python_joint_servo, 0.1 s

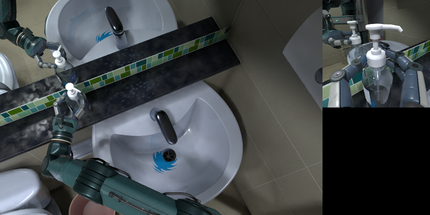R joints 36 -31 87 56 75 -80 55, 625 -335 1008, 23 -97 1, -97 -23 0, 30, tips 0 -22 122, 10 22 123, -10 22 123. Torso joints 772. Camera 263 -39 1947, 8 -36 -93, -94 -34 5
arm.servo_j([0.626, -0.546, 1.523, 0.974, 1.316, -1.398, 0.955])
arm.gripper.move(0.030)
arm.move_thumb(0.000, -0.022, 0.122)
arm.move_index(0.010, 0.022, 0.123)
arm.move_middle(-0.010, 0.022, 0.123)
torso.move(0.772)

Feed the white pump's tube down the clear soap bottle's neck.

arm.gripper.move(0.031)
arm.move_thumb(0.000, -0.024, 0.122)
arm.move_index(0.010, 0.023, 0.123)
arm.move_middle(-0.010, 0.024, 0.123)
